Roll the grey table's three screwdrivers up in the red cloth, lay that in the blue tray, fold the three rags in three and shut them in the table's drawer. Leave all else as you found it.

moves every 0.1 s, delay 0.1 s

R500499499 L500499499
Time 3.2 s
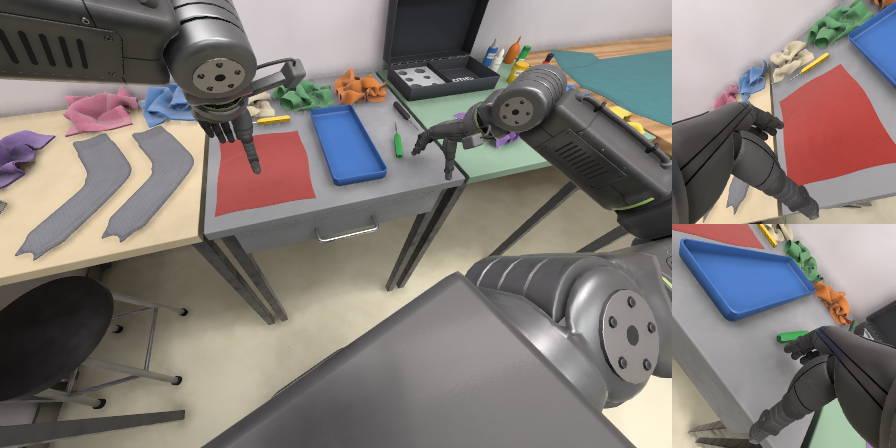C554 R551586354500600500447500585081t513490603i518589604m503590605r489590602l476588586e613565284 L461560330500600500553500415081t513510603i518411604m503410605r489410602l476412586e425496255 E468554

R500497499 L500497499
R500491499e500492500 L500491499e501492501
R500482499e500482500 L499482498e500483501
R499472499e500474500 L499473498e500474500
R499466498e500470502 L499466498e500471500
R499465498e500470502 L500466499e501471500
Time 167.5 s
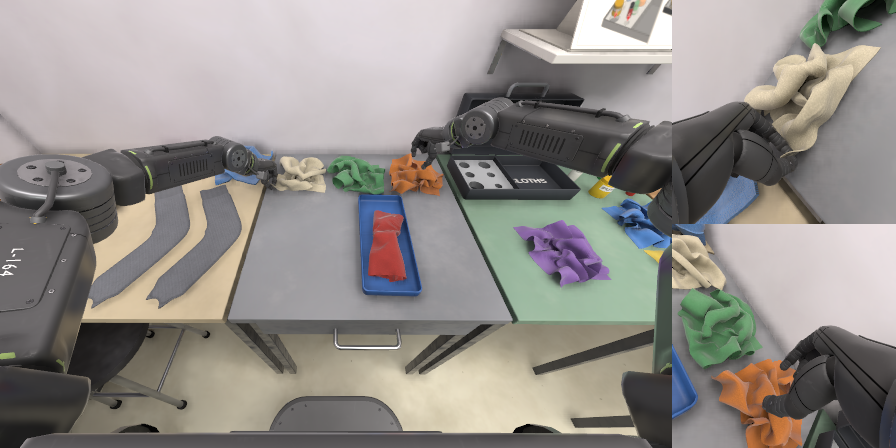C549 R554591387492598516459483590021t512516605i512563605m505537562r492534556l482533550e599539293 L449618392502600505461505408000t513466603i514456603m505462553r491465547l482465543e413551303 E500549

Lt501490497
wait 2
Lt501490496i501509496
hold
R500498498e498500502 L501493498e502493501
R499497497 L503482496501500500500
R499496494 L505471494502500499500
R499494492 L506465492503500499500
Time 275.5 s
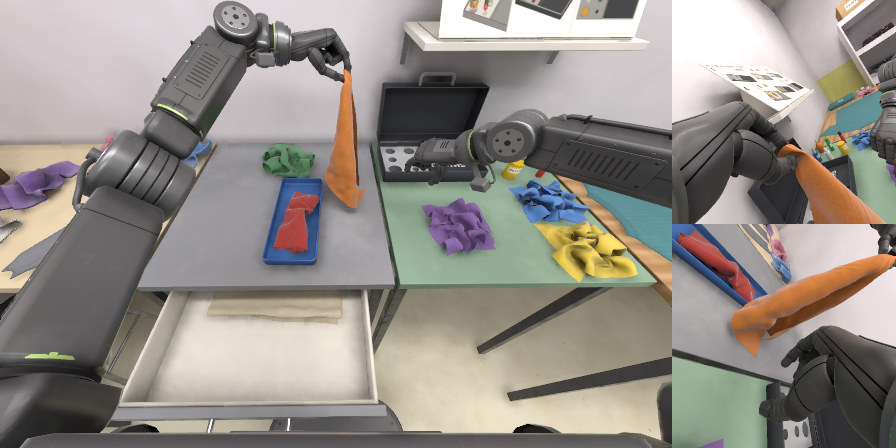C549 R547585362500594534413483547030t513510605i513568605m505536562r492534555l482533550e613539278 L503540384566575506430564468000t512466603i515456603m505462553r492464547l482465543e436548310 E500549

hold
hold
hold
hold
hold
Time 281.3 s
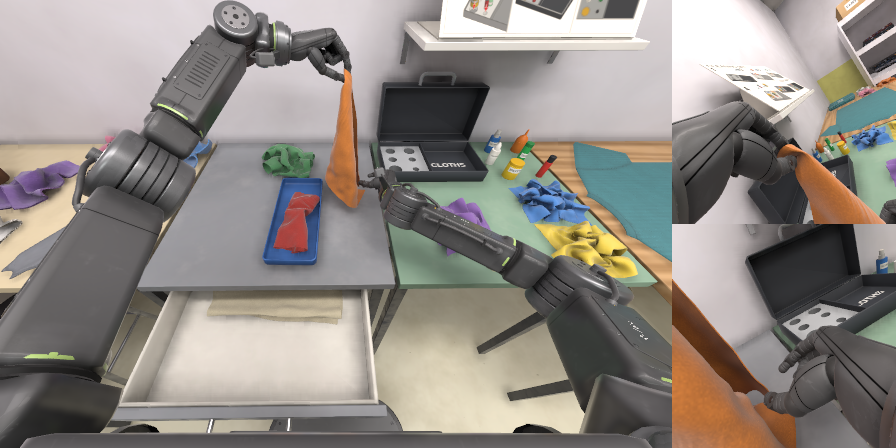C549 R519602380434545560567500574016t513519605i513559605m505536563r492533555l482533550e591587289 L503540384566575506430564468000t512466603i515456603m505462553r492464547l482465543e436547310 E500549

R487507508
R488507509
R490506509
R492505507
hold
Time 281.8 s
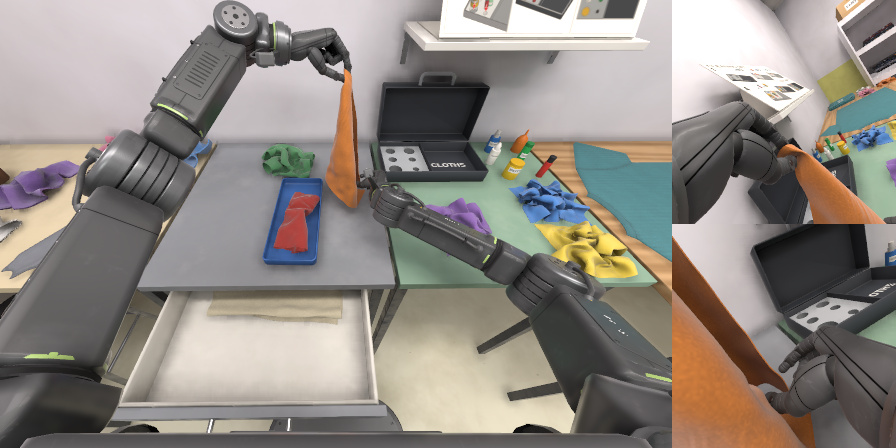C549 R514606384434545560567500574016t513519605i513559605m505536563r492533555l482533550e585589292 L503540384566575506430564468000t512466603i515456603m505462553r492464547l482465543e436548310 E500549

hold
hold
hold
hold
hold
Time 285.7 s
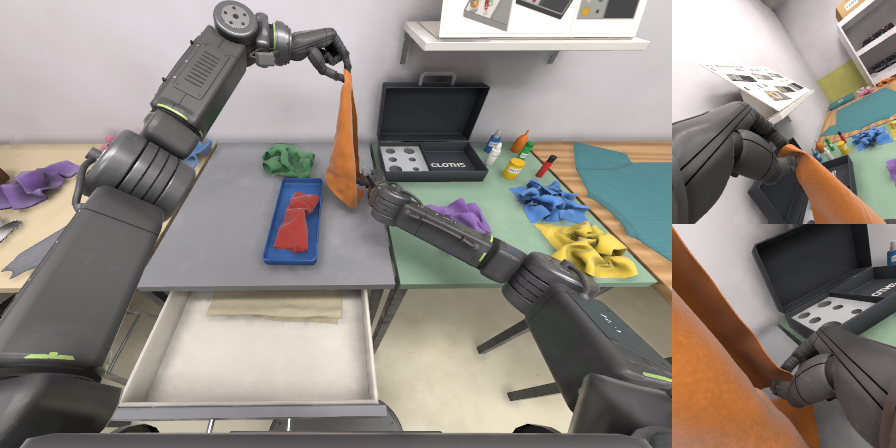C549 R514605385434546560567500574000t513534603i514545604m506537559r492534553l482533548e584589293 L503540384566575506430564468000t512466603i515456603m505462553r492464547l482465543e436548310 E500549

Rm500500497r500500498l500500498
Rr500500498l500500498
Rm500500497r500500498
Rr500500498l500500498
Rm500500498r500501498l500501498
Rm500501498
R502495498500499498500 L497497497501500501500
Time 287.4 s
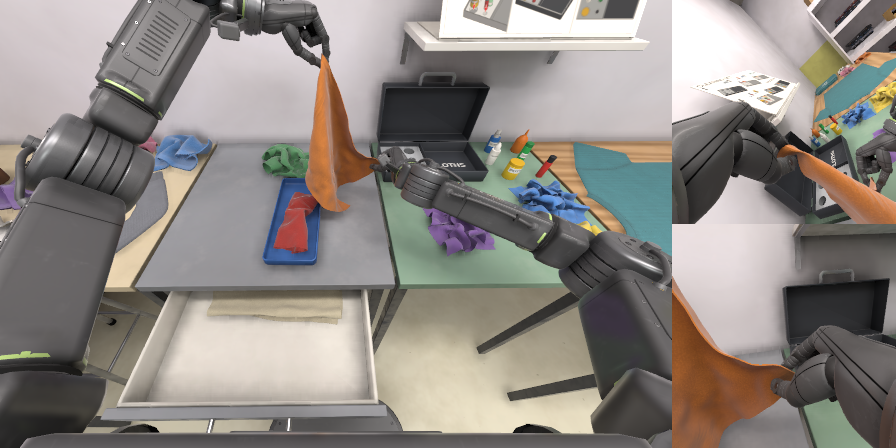C549 R524589379442564551544472585000t513535603i515545604m506538553r491536547l482535543e598574291 L491532378549585518417552480000t512466603i515456603m505462553r492464547l482465543e426542307 E500549

R515467487504488480500e520464492 L481494485509502511500
R515466487504488479500e518467491 L482495485509502511500
R514466486504488479500e514468492 L482496485509502512500
R512466486504487479500e513470491 L483498485509502512500
R511467486505487479500e512471490 L484500485509502512500e482492491
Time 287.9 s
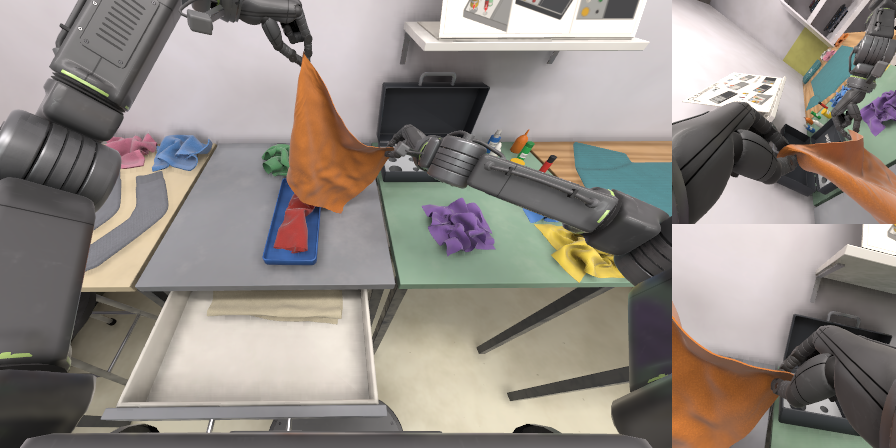C549 R530576374454576546520458589000t513535603i515545604m506538553r491536547l482535543e606560288 L483530373536589528409540488000t512466603i515456603m505462553r492464547l482465543e418540305 E500549

R511468486505487479500 L485503485509502512500e480491489
R510468486505488479500 L486507485509502512500e480492489
R508469486504488480500 L487510485509503511500e481497490
R507471487504488480500 L488512485509503511500
R505472487504488480500 L490513486508502511500
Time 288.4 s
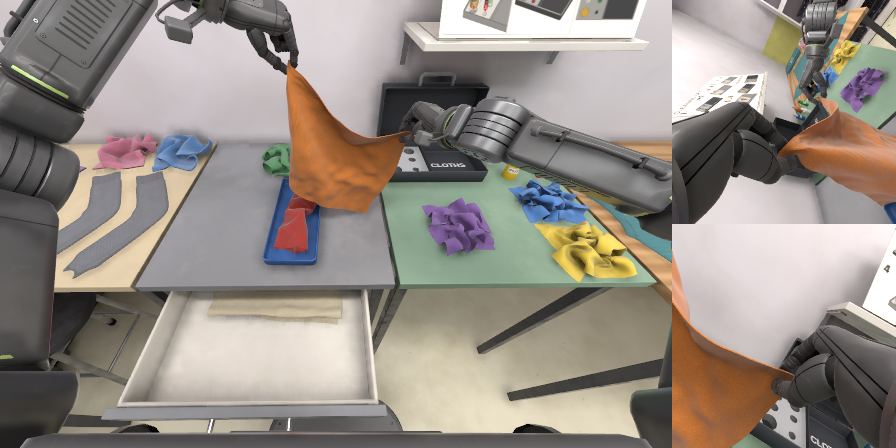C549 R535564368470584545491450586000t513535603i515545604m506538553r491536547l482535543e610549284 L477533368522589539404526495000t512466603i515456603m505462553r492464547l482465543e410537300 E500549

R503473487504488480500 L491513486508502511500
R502474487504489481500 L493513487508502511500
R501476487504489482500 L494514487508502510500
R501477487504489482500 L495515488508502510500
R500478488504490483500 L496516488507502509500
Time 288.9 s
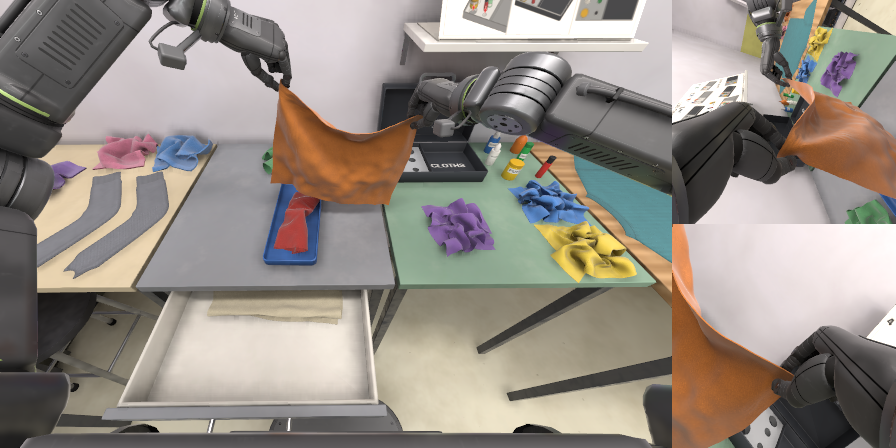C549 R536554364486587546464452580000t512535603i515545604m506538553r491536547l482535543e612541281 L474539363510587549401511500000t512466603i515456603m505462553r492464547l482465543e404538297 E500549

R500479488503490483500 L496516488507502509500
R499481489503491484500 L497516488507502509500
R500484490503492487500 L498514490506501507500
R499490493502495492500
L500504496501500502500
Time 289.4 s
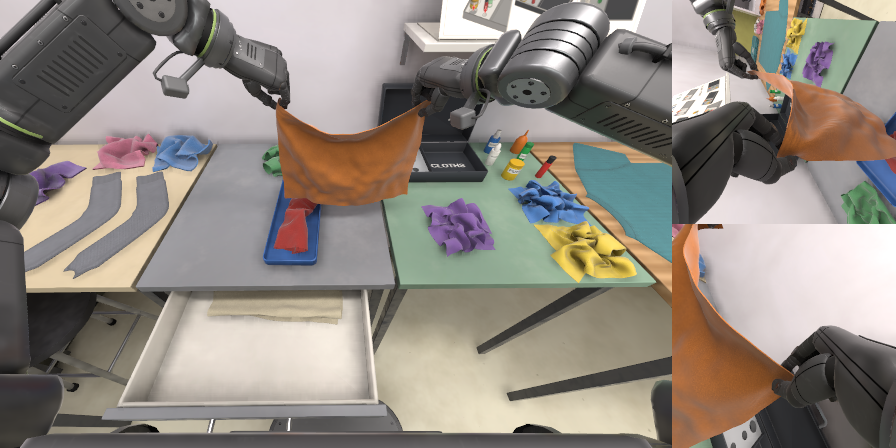C549 R537546360499587550444458572000t512535602i515545604m506538553r491536547l482535543e611536280 L472545359501582557400499503000t512466603i515456603m505462553r492464547l482465543e399540294 E500549

hold
hold
R500499499
R500499499
hold
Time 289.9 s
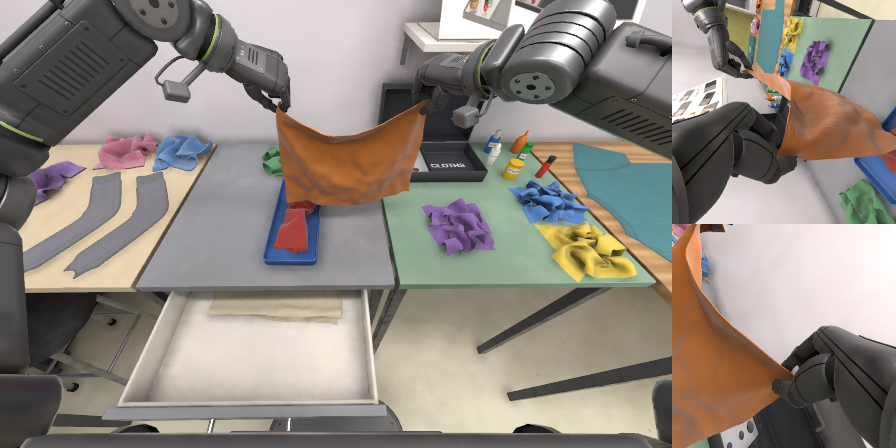C549 R537546359500587550443459571000t512535602i515545604m506538553r491536547l482535543e611535280 L472546359500582557400498503000t512466603i515456603m505462553r492464547l482465543e399540293 E500549

hold
L500499500
hold
hold
hold
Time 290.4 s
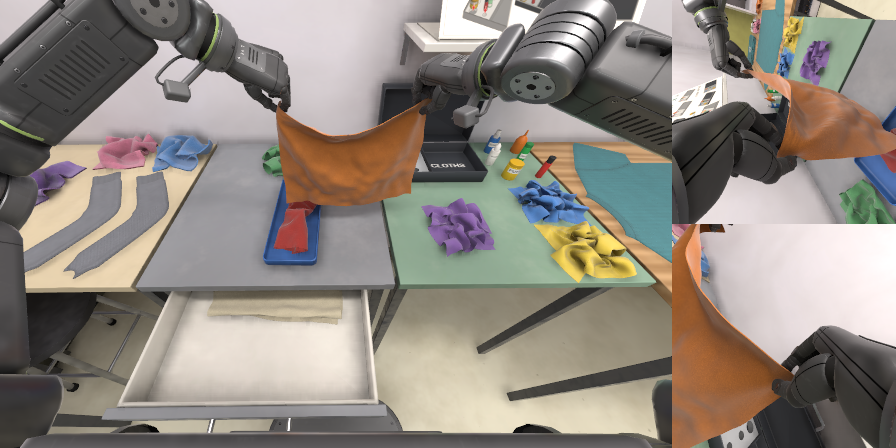C549 R537546359500587550443459571000t512535602i515545604m506538553r491536547l482535543e611535280 L472546359500582557400498503000t512466603i515456603m505462553r492464547l482465543e399540294 E500549

hold
hold
hold
hold
hold
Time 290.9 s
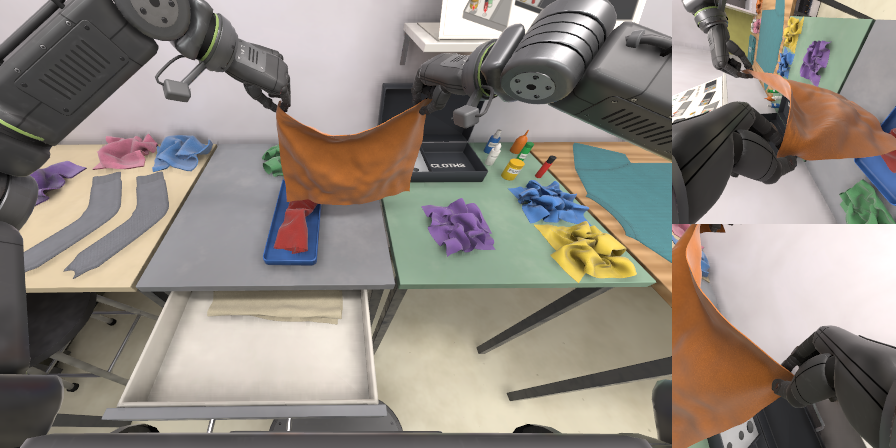C549 R537546359500587550443459571000t512535602i515545604m506538553r491536547l482535543e611535280 L472546359500582557400498503000t512466603i515456603m505462553r492464547l482465543e399540294 E500549

hold
hold
hold
hold
B499501500
B494504500
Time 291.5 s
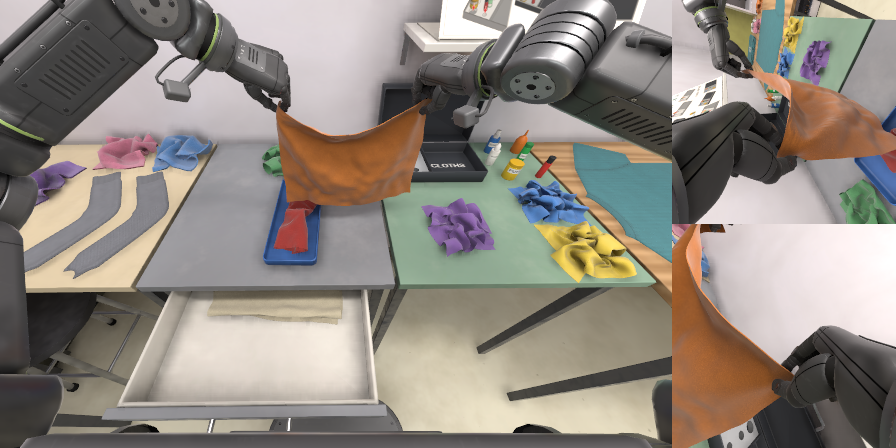C549 R537546359500587550443459571000t512535602i515545604m506538553r491536547l482535543e611535280 L472546359500582557400498503000t512466603i515456603m505462553r492464547l482465543e399540294 E500549

B485510499
L498499497501500500500 B474516499
B464522499
B456527499
B450532499
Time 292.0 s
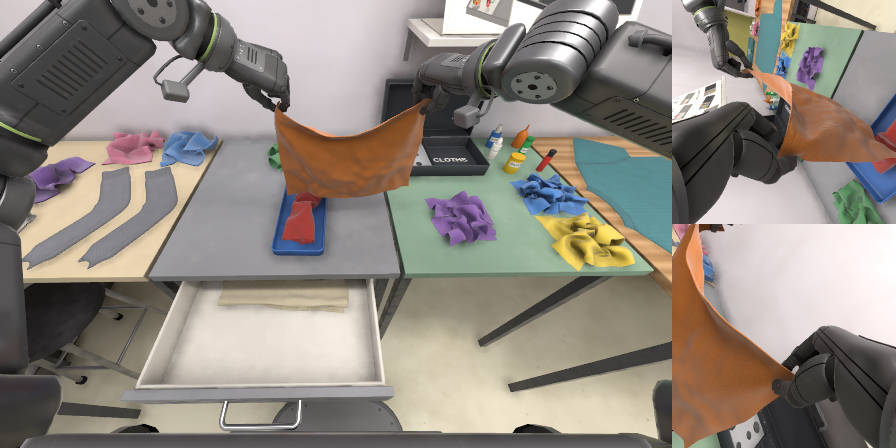C549 R537546359500587550443459571000t512535602i515545604m506538553r491536547l482535543e611535279 L472546359500582557400498503000t512466603i515456603m505462553r492464547l482465543e398540292 E500549

B446534498
B443536498
B441537498
B442537499
B444535499
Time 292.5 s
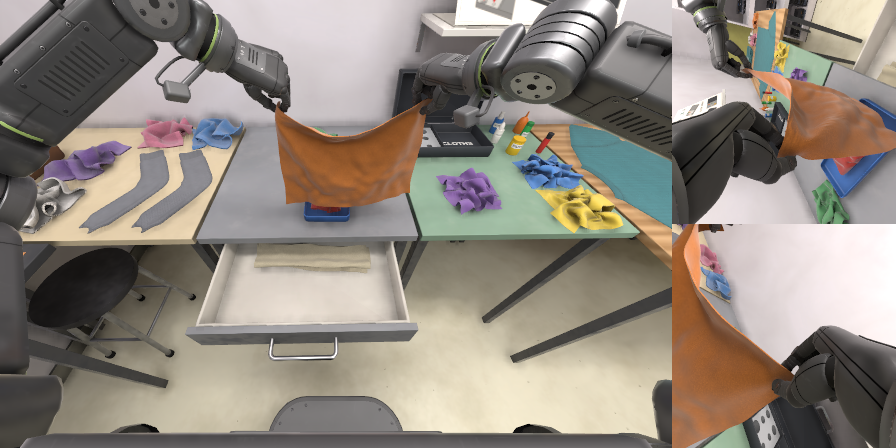C549 R537546359500587550443459571000t512535602i515545604m506538553r491536547l482535543e611535280 L472546359500582557400498503000t512466603i515456603m505462553r492464547l482465543e399540293 E500549

B449532499
B455528498
B463523498
B471518499
B481512500
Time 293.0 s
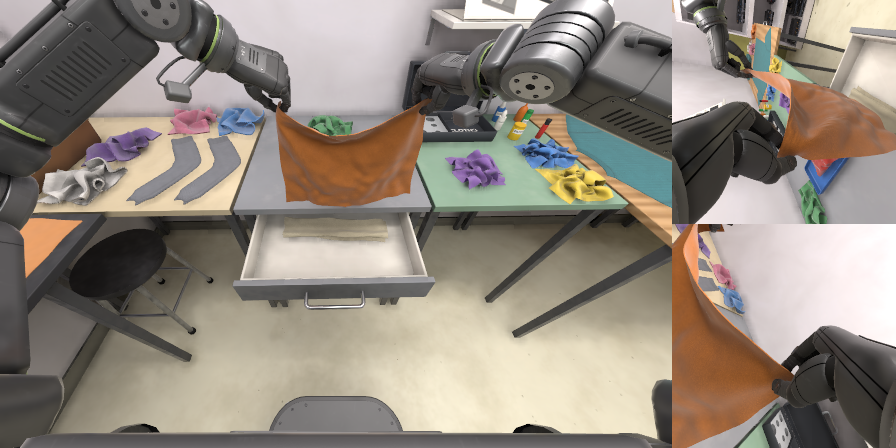C548 R537546360500587550443459571000t512535602i515545604m506538553r491536547l482535543e612536281 L472546360500582558400498503000t512466603i515456603m505462553r492464547l482465543e400541295 E500549

B491506500
hold
hold
hold
hold
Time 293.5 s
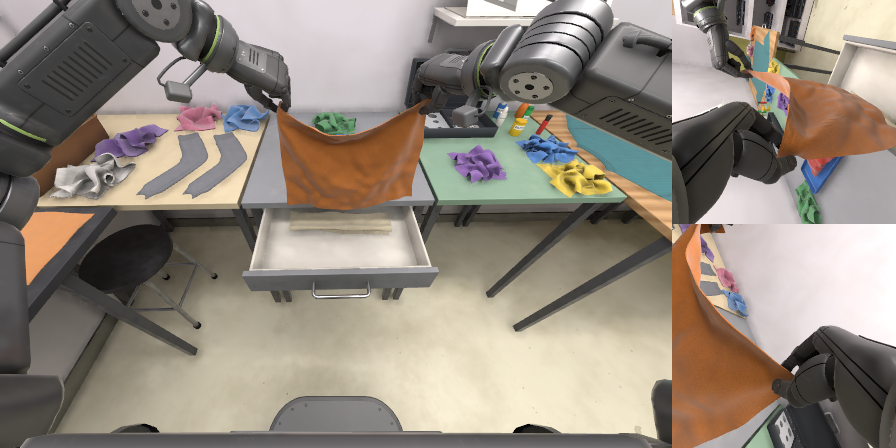C549 R537546360500587550443459571000t512535602i515545604m506538553r491536547l482535543e611535280 L472546360500582557400498503000t512466603i515456603m505462553r492464547l482465543e399541294 E500549

hold
hold
hold
hold
hold
